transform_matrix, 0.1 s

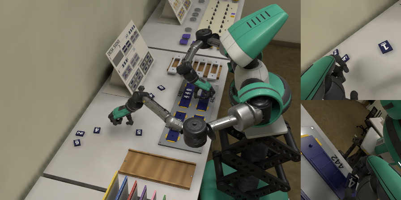R 249 -150 826, -7 12 -99, -100 -1 7, 21, tips 17 22 107, 17 70 108, 6 45 63, -10 43 56, -22 42 51. L 673 66 825, 0 1 -100, -99 15 0, 30, tips 16 -16 107, 16 -78 107, 6 -44 74, -10 -40 66, -21 -39 60. Base. Camera 493 1396 2023, 2 -79 -62, -100 -3 0
right matrix: -0.002 -0.998 -0.066 0.249 -0.992 -0.006 0.124 -0.150 -0.124 0.066 -0.990 0.826; gripper: 0.021; thumb: 0.017 0.022 0.107; index: 0.017 0.070 0.108; middle: 0.006 0.045 0.063; ring: -0.010 0.043 0.056; little: -0.022 0.042 0.051
left matrix: -0.146 -0.989 0.002 0.673 -0.989 0.146 0.011 0.066 -0.011 0.000 -1.000 0.825; gripper: 0.030; thumb: 0.016 -0.016 0.107; index: 0.016 -0.078 0.107; middle: 0.006 -0.044 0.074; ring: -0.010 -0.040 0.066; little: -0.021 -0.039 0.060
base: 0.000 0.000 0.000

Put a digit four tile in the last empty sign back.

right gripper: 0.005; thumb: 0.017 0.031 0.104; index: 0.018 0.061 0.105; ring: -0.011 0.043 0.056
left thumb: 0.016 -0.015 0.107; little: -0.021 -0.039 0.059
base: 0.000 0.000 -0.003
